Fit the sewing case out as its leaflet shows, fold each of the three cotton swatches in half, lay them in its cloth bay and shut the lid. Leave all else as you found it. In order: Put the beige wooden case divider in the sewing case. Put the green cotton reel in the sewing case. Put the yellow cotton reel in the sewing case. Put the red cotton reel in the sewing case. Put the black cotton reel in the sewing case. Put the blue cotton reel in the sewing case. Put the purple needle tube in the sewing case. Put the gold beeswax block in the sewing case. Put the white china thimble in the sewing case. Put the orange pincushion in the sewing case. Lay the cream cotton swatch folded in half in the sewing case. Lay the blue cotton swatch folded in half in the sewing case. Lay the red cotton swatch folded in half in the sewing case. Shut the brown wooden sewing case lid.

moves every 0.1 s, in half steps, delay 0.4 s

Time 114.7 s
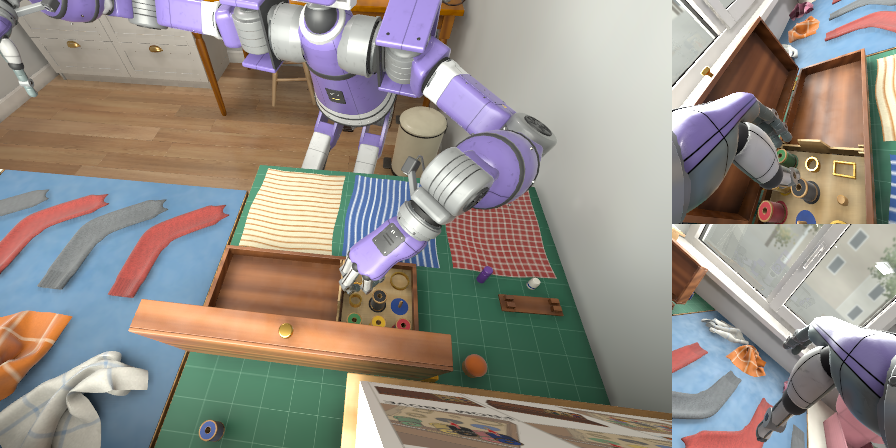C554 R342586396496591459510460409096t515488623i524605624m506606625r490541567e375584492 L512625316497600498588504548037t515479625i524427626m507427626r490460566e587602374

R507498515503488501500
R505498508503492501500
R503500505
R500500500500498500500
hold
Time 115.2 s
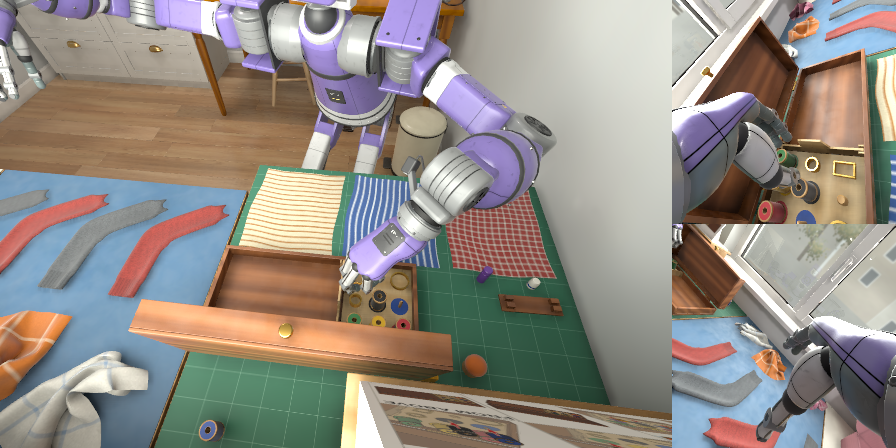C554 R345587402502593464527465410096t515488623i524605624m506606625r490541567e374584491 L512625316497600498588504548037t515479625i524427626m507427626r490460566e587602374

R500500500
hold
hold
hold
L498500501 B500501500
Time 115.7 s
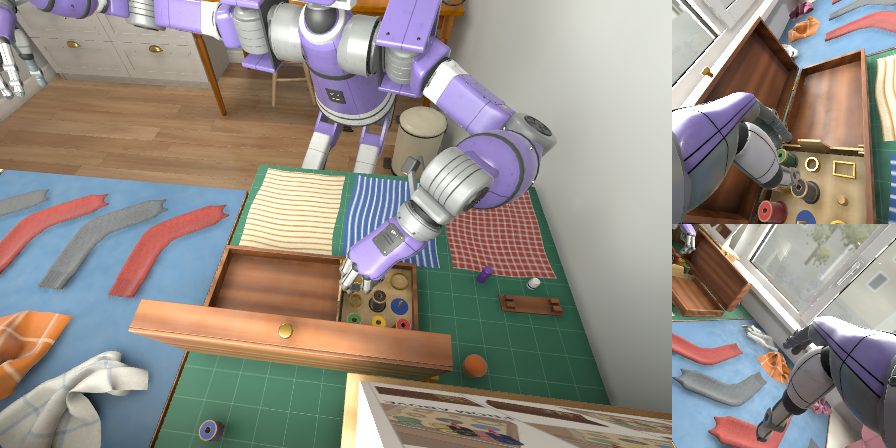C554 R346586403502594465530466411096t515488623i524605624m506606625r490541567e374584491 L512625316497600498588504548037t515479625i524427626m507427626r490460566e587602374

L495500503 B500502500
L493500507 B501504500
L491500508 B502506500
L489502509 B503508500
L487502513 B504510500
L484500515 B505511500
L480500517 B505512500
L477500520 B505514500
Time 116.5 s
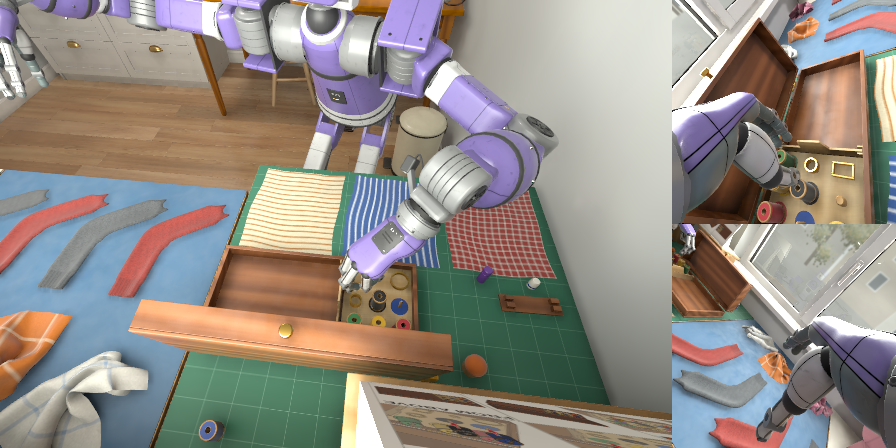C554 R347586402502594465530466411096t515488623i524605624m506606625r490541567e376584489 L512625317497600498588504548037t515479625i524427626m507427626r490460566e589602372

L478500521 B505514500
L476500522 B505515500
L475500521 B506515500
L475500521 B506516500
L476500522 B506516500
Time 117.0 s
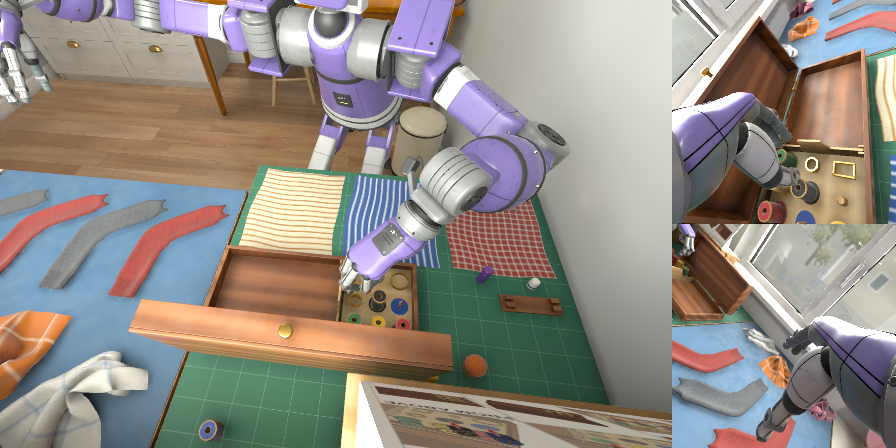C554 R352586397502594465530466411096t515488623i524605624m506606625r490541567e381584485 L512625317497600498588504548037t515479625i524427626m507427626r490460566e593603367

L478500521 B506516500
L478500521 B506515500
L477500520 B505513500
L479500519 B505512500
L482498516e495496496 B504512500
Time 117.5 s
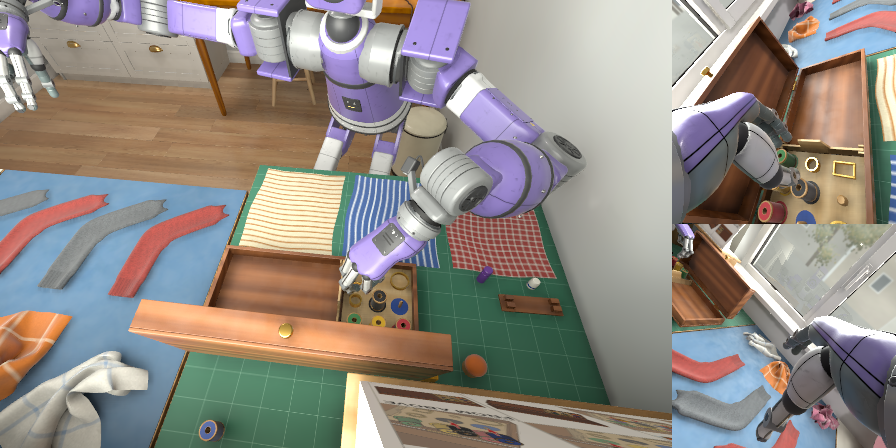C554 R359586391502594465530466411096t515488623i524605624m506606625r490541567e388584479 L512625316497600498588504548037t515479625i524427626m507427626r490460566e597604359

L484500515 B504511500
L487500513 B503509500
L489500509 B503507500
L491500508 B502505500
hold
